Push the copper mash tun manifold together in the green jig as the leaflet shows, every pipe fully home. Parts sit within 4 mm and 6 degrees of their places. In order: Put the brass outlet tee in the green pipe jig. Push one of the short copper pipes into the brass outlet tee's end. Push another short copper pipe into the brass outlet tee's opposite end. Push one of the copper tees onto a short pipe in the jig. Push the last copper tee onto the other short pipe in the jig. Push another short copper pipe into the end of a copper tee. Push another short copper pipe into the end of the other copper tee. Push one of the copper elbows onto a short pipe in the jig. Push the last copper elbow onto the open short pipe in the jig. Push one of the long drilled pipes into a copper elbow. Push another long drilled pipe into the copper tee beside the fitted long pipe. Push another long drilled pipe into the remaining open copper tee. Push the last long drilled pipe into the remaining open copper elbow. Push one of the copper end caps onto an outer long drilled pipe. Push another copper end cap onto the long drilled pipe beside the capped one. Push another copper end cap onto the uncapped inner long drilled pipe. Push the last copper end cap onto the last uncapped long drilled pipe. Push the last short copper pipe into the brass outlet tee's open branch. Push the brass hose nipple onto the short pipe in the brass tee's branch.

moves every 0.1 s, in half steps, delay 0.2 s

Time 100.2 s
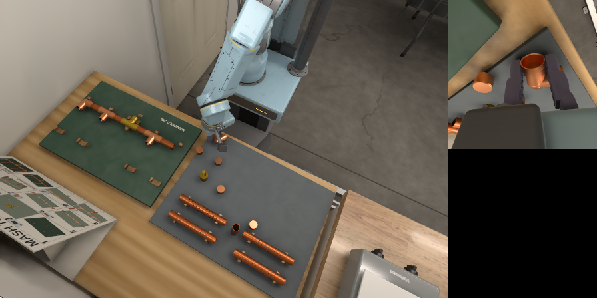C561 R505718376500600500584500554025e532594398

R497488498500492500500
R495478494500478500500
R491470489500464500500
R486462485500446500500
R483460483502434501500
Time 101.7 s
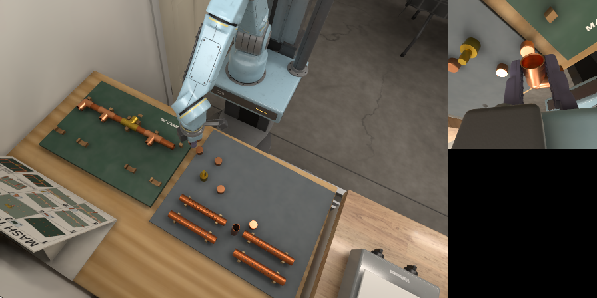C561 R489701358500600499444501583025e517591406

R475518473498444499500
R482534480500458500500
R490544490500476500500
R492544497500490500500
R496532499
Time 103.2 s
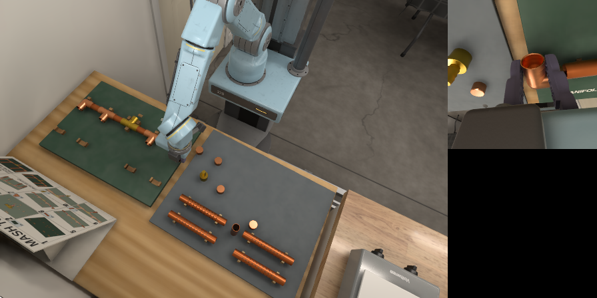C561 R482712352501600499412501548025e506600399

R501508506500498500500
R501508506
R498508506
R495506507
R494504505
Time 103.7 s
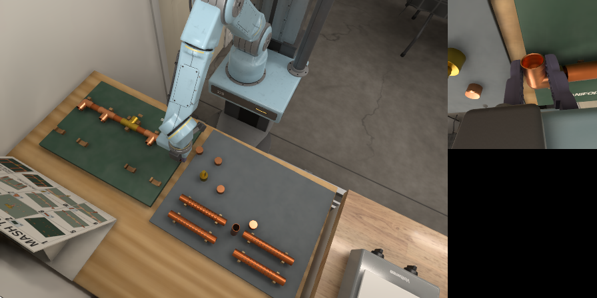C561 R482715354501600499412501547025e505600399

R492502504
R489502505
R489502505
R489502505
R491502506
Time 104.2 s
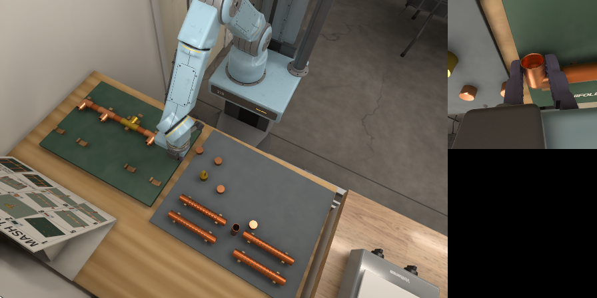C561 R479715355501600499412501547025e504601399

R491502506
R491502506
R492502504
hold
R497502500
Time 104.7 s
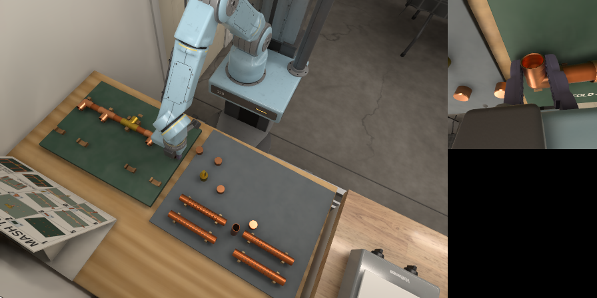C561 R477715357501600499412501547025e502601400

hold
hold
R500500500
hold
hold
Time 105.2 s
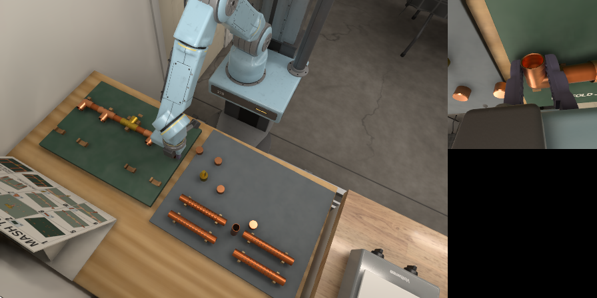C561 R477715357501600499412501547025e502601400

hold
R500500500500500500511
hold
hold
hold
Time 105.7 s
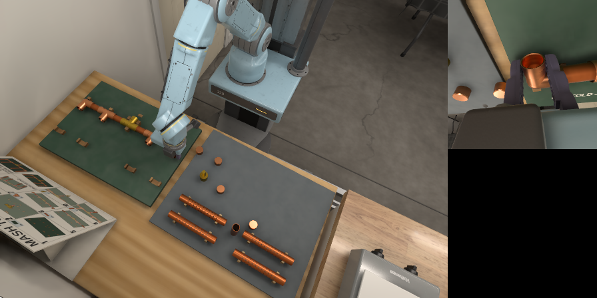C561 R477715357501600499412501547033e502601400

hold
hold
hold
R498500499
R500494497
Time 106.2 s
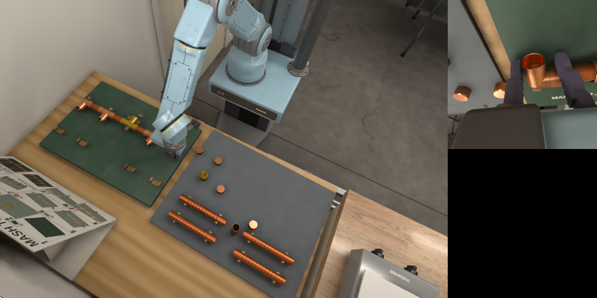C561 R477715357501600499412501547036e502601400

R502484497498498499500
R504470491496488502500
R504458483493476503503
R508446471489458505500
R510444461485442504500
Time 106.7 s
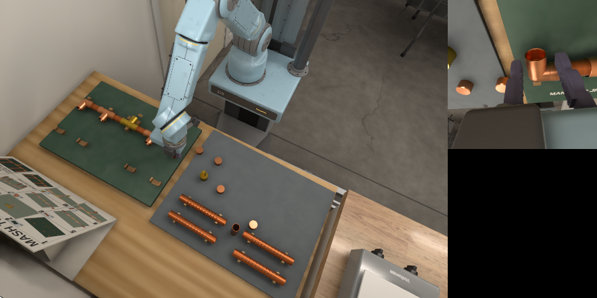C561 R478709354500600496408501539039e504597403

R517456448482432502500
R518468439478424500500
R522484433478422497500
R526498428477422494500
R526514431480422491500
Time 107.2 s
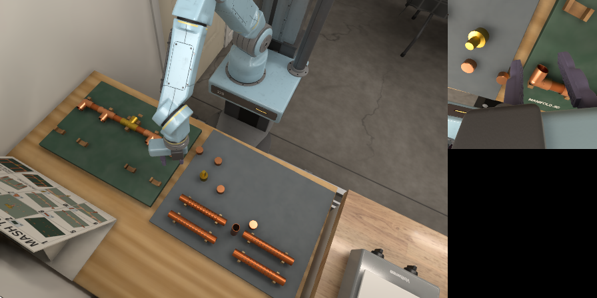C561 R482698340506598480403501475039e497596409

R523526438482424487500
R520536450483432486500
R515540464488442486500
R513532478491458489500
R507524486496474492500
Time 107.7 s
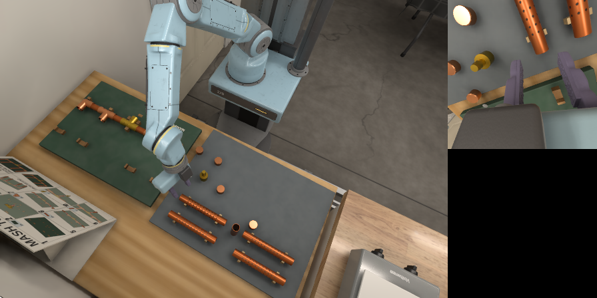C561 R488705325531592477440500420039e478614405

R503512495498488496500
hold
hold
R507506497
R516514491
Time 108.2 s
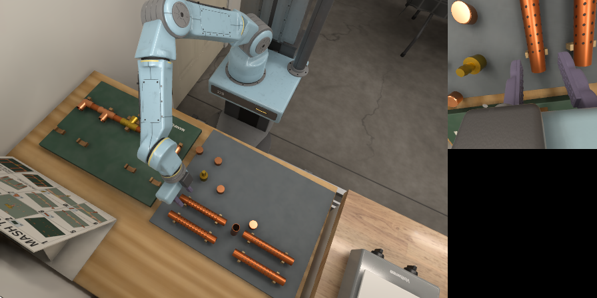C561 R489708323537591479451500413039e474619403

R524524487500502500500
R527530485
R517530485
R507524486
R500514490
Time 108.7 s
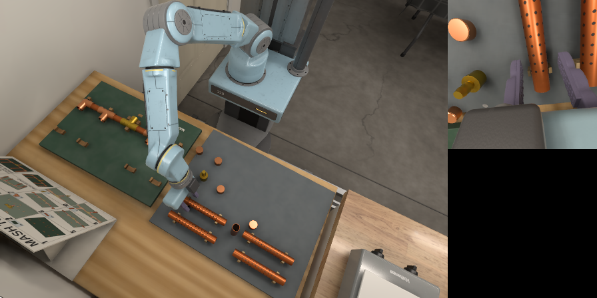C561 R495714320537591479450500414039e476623398

R499506494
hold
R498500499
R500500500500500500460
hold
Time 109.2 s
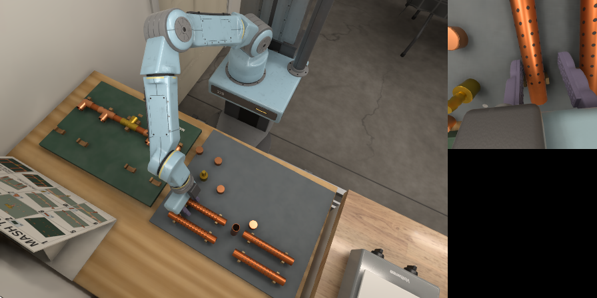C561 R494716318537591479450500414039e476625397

R500500500
hold
hold
hold
hold
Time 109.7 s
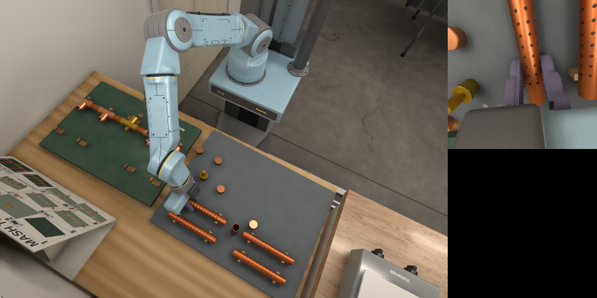C561 R494716318537591479450500414021e476625397

hold
R496494502500502500500
R490484508500506500500
R474468516500512500500
R457454526500520500500
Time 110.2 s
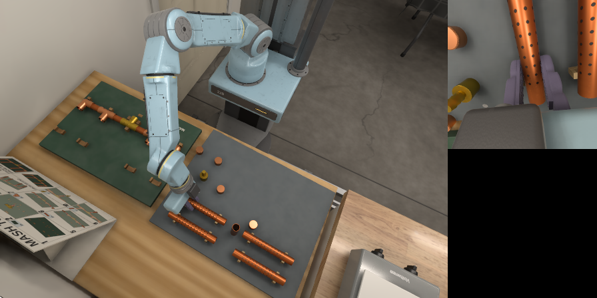C561 R493715319536591478448500415020e476624398

R434442539500530500500
R419434551500536500500
R410440556500540500500
R404452557500540500500
R400468560500540500500
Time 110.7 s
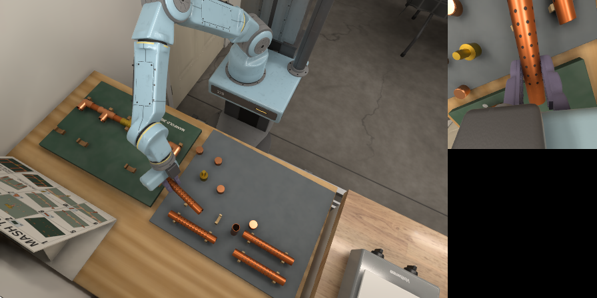C561 R475700330528591469425500433020e475610414

R393482567500542500500
R392492568498542499500
R390498567500542500500
R389500569500542500500
R389500569500542500500
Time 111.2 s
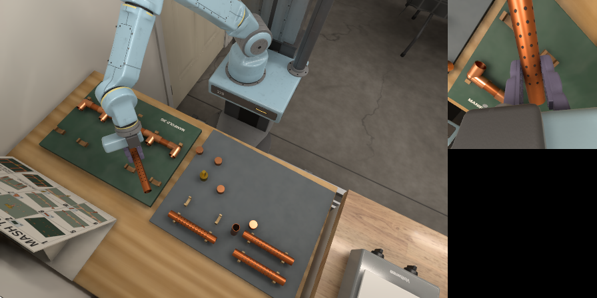C561 R446695348514591460406500467020e471605429

R388500570500542500500
R390502570500542500500
R390506570500542500500
R393512569500540500500
R394522568502540501500
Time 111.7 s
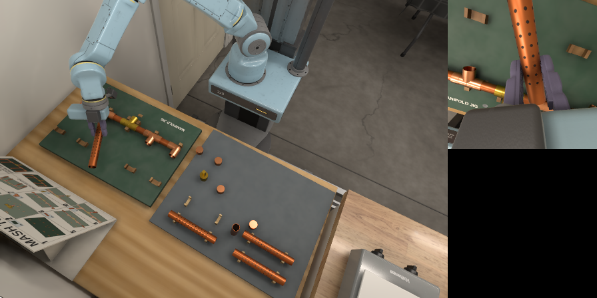C561 R416695367498590457400501507020e466607438

R398530566500540503500
R408540558499538502500
R422548553500532500500
R444548539500522500500
R465542526499516502500
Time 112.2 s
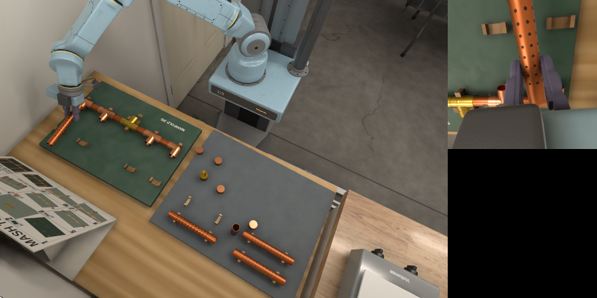C561 R389705384483591461409501541020e457617441

R485530514
R498520503
hold
hold
R502500501
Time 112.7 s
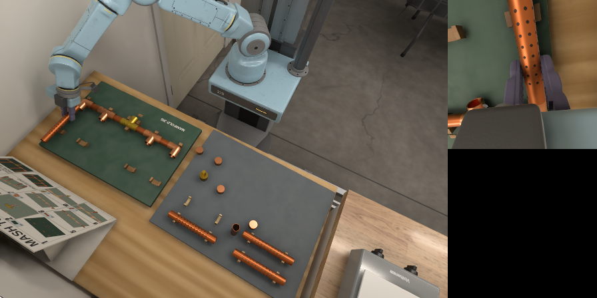C561 R385712388480590462412500547020e454622441

hold
hold
R498500499
R498500496502502501500
R500504497
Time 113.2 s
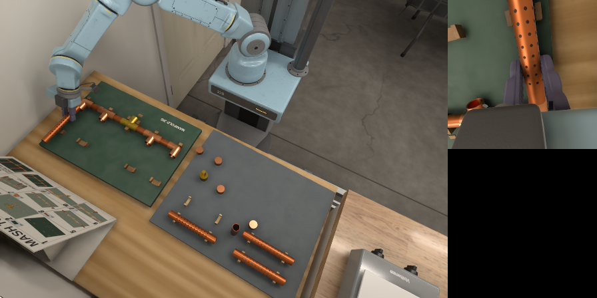C561 R385712388480590462412500547020e454622441

R501506498500500500500
R500510503
R500510503
R504506505
R504502508
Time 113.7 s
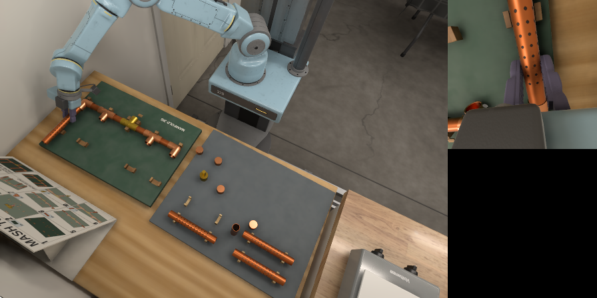C561 R385714388480591463412500548020e453623440

R504500508
R504500508
R506498509
R506498509
R505500511
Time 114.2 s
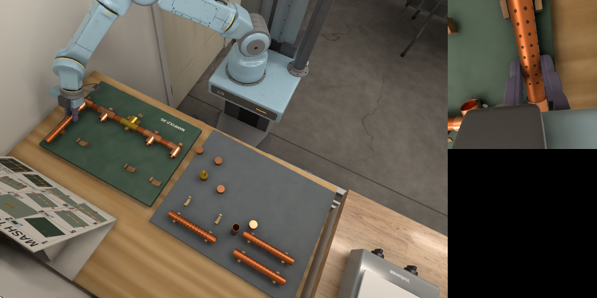C561 R386715390480591463412500548020e454622442

R505500511
R506500509
R504498508500498500500
hold
R501500506
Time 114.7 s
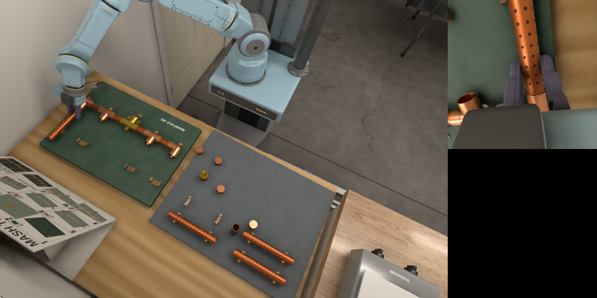C561 R387715392480591463412500548020e454620444

hold
hold
R499500502
hold
hold
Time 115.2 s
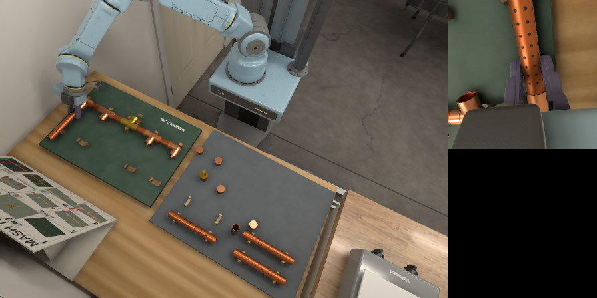C561 R387715392480591463412500547020e454620444

hold
R502498501
hold
R499500502500500500511
R499500502
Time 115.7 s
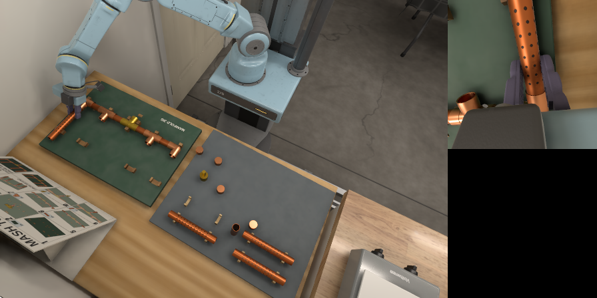C561 R387715392480591463412500547020e454620444

hold
hold
hold
hold
R501500498
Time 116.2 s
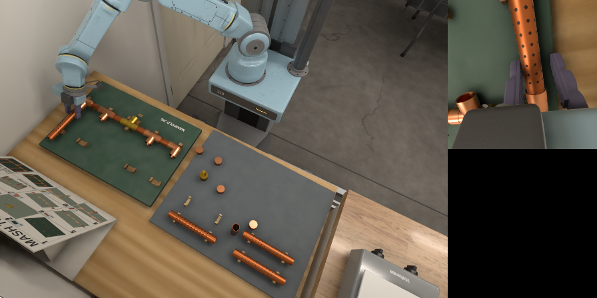C561 R387715393480591463412500547031e454621444

R501498498
R502490497
R501480496
R503466495
R507456493500498500500
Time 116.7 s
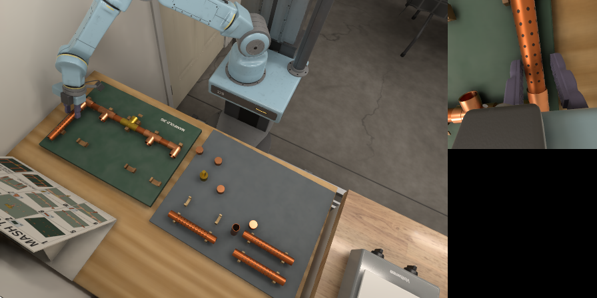C561 R387712392480591463412500547031e455619444

R521454480500492500500
R537460465500482500500
R558476448500472500500
R575494435501466498503
R585502423500460500500
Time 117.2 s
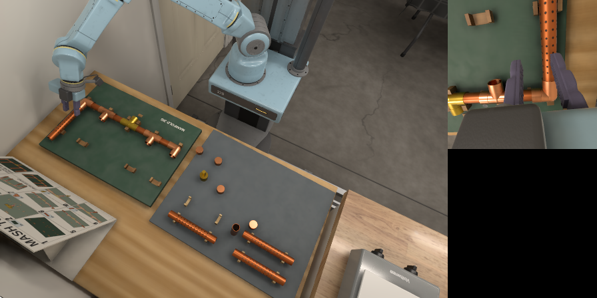C561 R396702385485591460407500536031e460612443

R590504419500456500500
R591506422500456500500
R592508420500456500500
R592508420500458497500
R592506420501458498503
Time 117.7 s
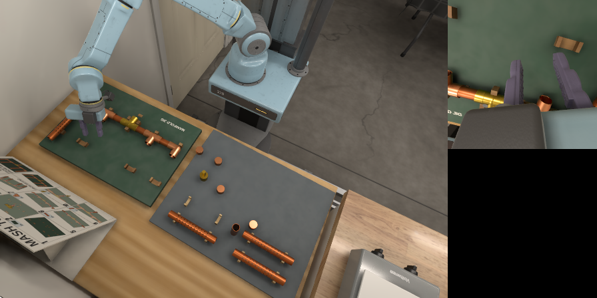C561 R420703363501591458400499496034e463611435

R592506420500456500500
R592506420500456500500
R591506422500458500500
R590506424500458500500
R591506422498458499500
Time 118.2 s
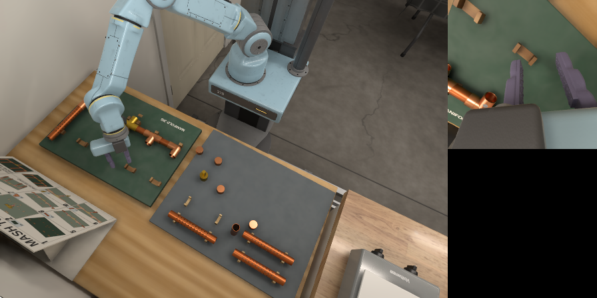C561 R445705341518591462410500457037e465615422

R591508422498458499500
R589506425500458500500
R590506424500458500503
R578506433500462500500
R567506442500468500500
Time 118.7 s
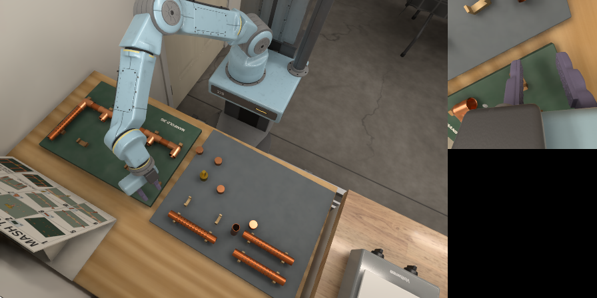C561 R468707322531591471432500427037e469621408

R549504458500478500500
R529502476500486500500
R512500489
hold
hold
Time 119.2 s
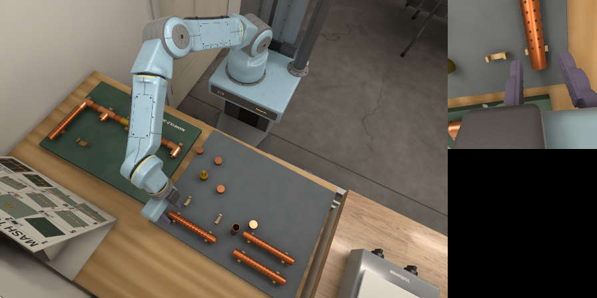C561 R482708310536591479450500413040e475629394

hold
hold
R507504497
R515512493
R524524487500502500500
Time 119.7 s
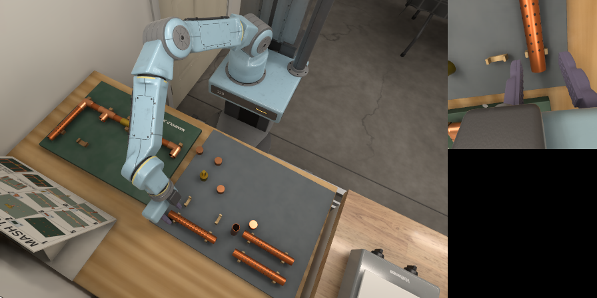C561 R482708310536591479450500413040e475629394

R529530483
R521528483
R507524486
R500516490
R497506493
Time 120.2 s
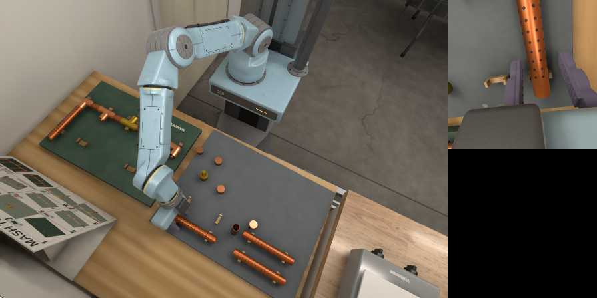C561 R487715306536591479449500414040e477633390

hold
hold
R500500500500502500460
hold
hold
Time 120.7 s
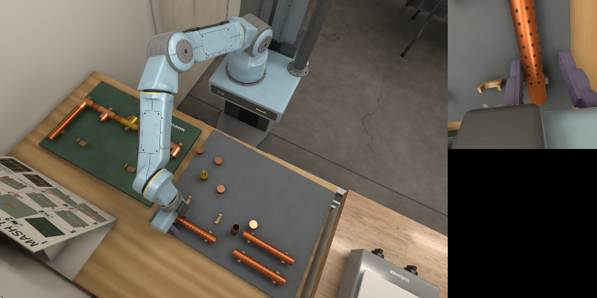C561 R487716305536591478449500414038e477634389

hold
hold
hold
hold
hold
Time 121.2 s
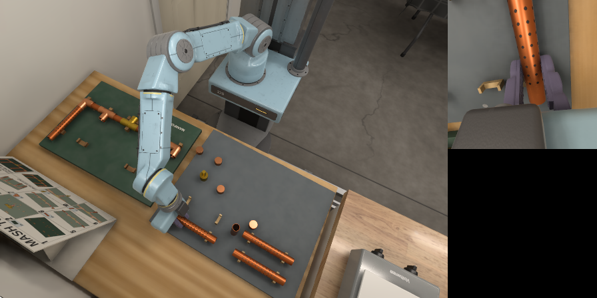C561 R487716305536591478449500414020e477634389

R502494501
R499486502
R490470510500506500500
R475458522500514500500
R456448535500524500500
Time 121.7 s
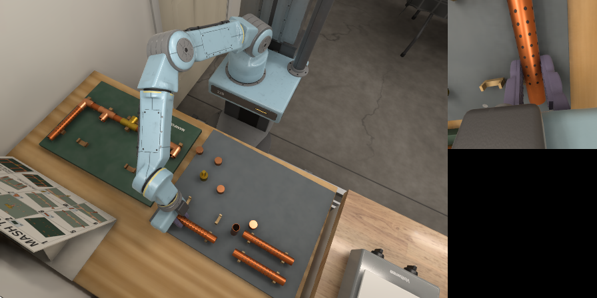C561 R487714305536591478448500414020e477634389

R440446548501534498500
R426452561498540499500
R418462569498544499500
R413474573500548500500
R411484575500548500500
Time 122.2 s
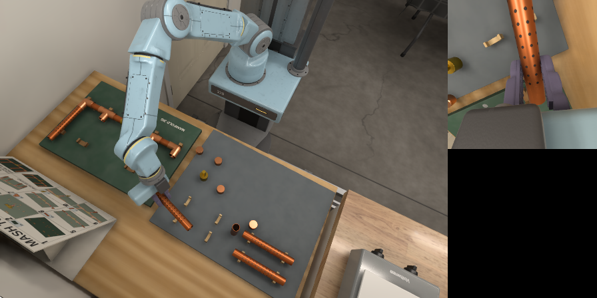C561 R469700320527590467423500437020e473617407

R411494575500546500500
R407498577500546500500
R409500578500546500500
R409500578500546500500
R409500578500546500500
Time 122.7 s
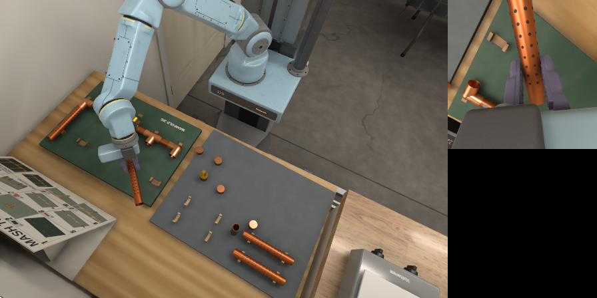C561 R444698341510590458403500477020e471608423

R409504578500546500500
R410512576502546501500
R413522576502546501500
R417532574500546500500
R426540568500542500500
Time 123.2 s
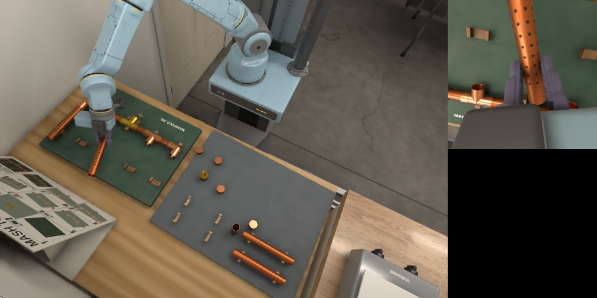C561 R420701362491591459402500521020e468607432

R441540554500532500500
R462534537499522502500
R480524522500514503500
R492516511
R499508502
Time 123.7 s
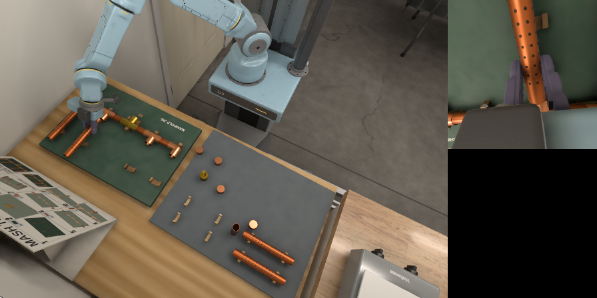C561 R406710376480590462412500547020e464611433

hold
hold
R500500500
R502502501
R502504501
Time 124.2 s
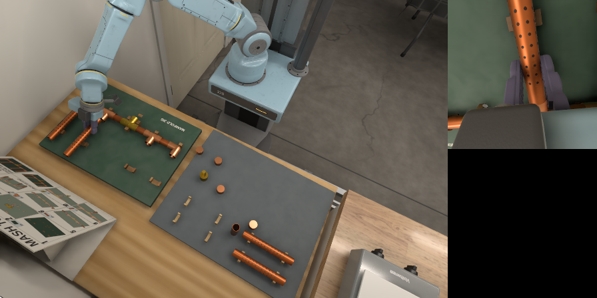C561 R405712376480591463412500547020e463612433

R502506501
R500508503
R502508504
R502508504
R504506505
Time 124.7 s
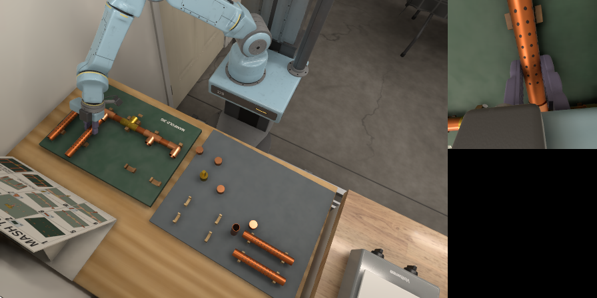C561 R406714377480591463412500547020e462613433

R504504508
R506502509
R506500509
R504500508
R504500508498500499500
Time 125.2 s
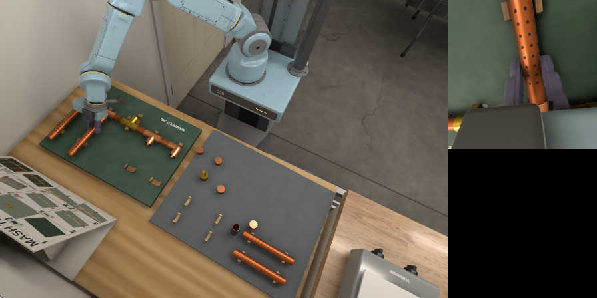C561 R407715379480591463412500547020e462612435

R506500509
R505500511
R504500508
R504500508
hold
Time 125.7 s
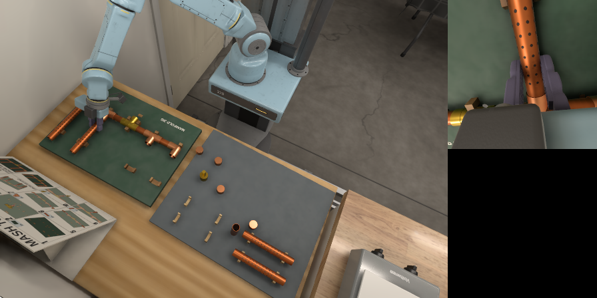C561 R408715381480590462412500547020e462611437

R502500504
R502500504
hold
hold
R500500500500500500500
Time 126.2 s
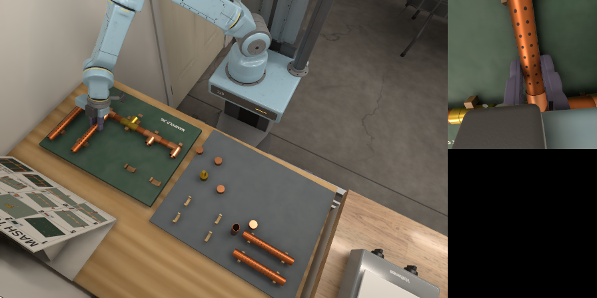C561 R409715381480590462412500547020e462611438

hold
hold
hold
R500500500500500500511
hold
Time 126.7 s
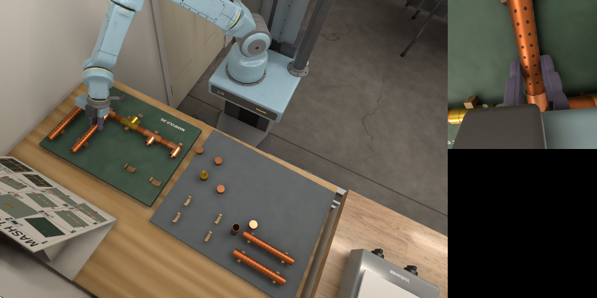C561 R408715381480590462412500547020e462611438

hold
hold
hold
hold
R502500501
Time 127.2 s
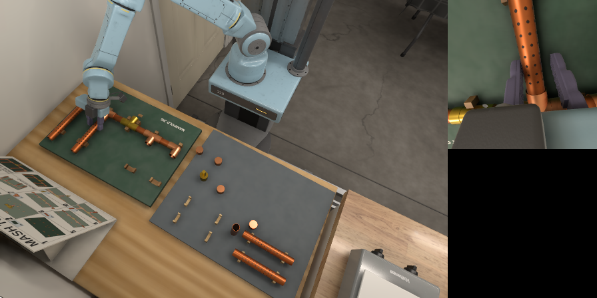C561 R408715381480590462412500547031e462611438

R503498502
R503490500
R502478497
R510462490500498500500
R521450483500492500503
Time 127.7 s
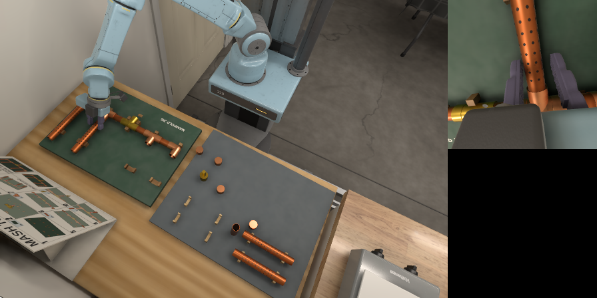C561 R409712381480590462412500547031e464610438

R539440471502484501500
R557436460500478500506
R575436448500472500500
R587440441501466498508
R593448436501464498500
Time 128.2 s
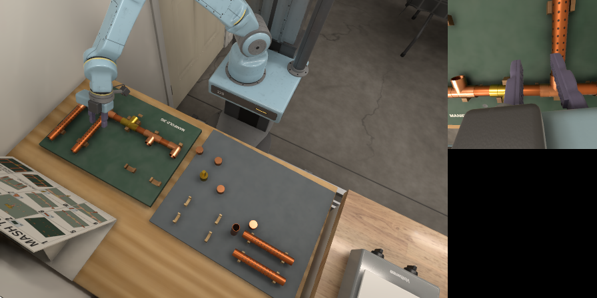C561 R422696372486590459405500532031e474600437

R597458434500464500500
R600472433500464500500
R601484432500464500500
R605494429500464500500
R609498427500464497500
